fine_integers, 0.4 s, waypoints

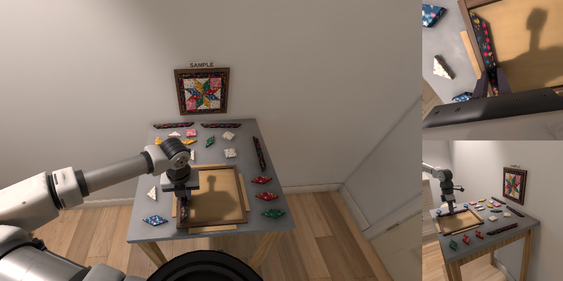R 581 59 33, 1 -1 -100, 0 -100 1, 20. Base. Head -4 46. Camera 250 -6 634, 70 -5 -72, -8 -100 0
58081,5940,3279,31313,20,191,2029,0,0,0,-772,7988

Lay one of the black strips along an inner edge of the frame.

58115,5970,3102,31314,8,257,1435,-21,23,3,-775,7989
